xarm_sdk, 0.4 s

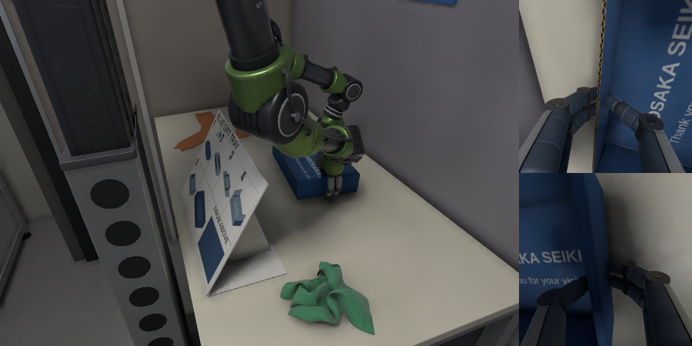R 430 83 29, 5 16 -99, -8 -98 -16, 4, tips 0 -12 142, 12 9 143, -12 10 143. L 540 245 44, 21 -3 -98, -97 8 -21, 0, tips 0 6 146, 12 -9 146, -12 -8 147. Base. Camera 1 -667 625, 23 81 -53, 95 -30 -4
right.set_servo_cartesian([430.4, 83.3, 28.8, -170.7, -2.0, -5.2])
right.set_gripper_position(28)
right.move_thumb(0.0, -11.9, 142.4)
right.move_index(11.5, 9.3, 143.4)
right.move_middle(-11.5, 9.6, 143.5)
left.set_servo_cartesian([539.8, 245.5, 43.8, -167.6, -0.9, -94.8])
left.set_gripper_position(0)
left.move_thumb(0.0, 6.1, 145.5)
left.move_index(11.5, -8.7, 146.0)
left.move_middle(-11.5, -8.2, 146.7)
base.move(0.0, 0.0, 0.0)

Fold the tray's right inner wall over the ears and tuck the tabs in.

right.set_servo_cartesian([431.1, 84.1, 25.8, -175.7, -1.9, -5.0])
right.set_gripper_position(1)
right.move_thumb(0.0, 6.6, 132.6)
right.move_index(11.5, -1.2, 139.2)
right.move_middle(-11.5, -0.8, 140.1)
left.set_servo_cartesian([538.5, 246.0, 39.0, -167.8, -0.9, -94.7])
left.move_thumb(0.0, -5.8, 140.9)
left.move_index(11.5, 6.3, 138.6)
left.move_middle(-11.5, 9.8, 137.7)
base.move(0.1, -0.1, 0.0)
